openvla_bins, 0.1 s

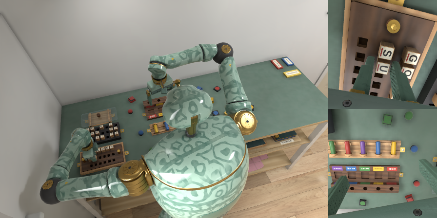R -11 -54 1107, 6 63 77, -88 40 -25, 110. L -384 264 1230, 5 63 77, -24 -74 62, 26. Base. Camera 1140, -6 -63 -77

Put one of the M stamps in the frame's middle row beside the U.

128 128 128 128 128 128 255 126 120 127 128 128 128 61 128 128 128
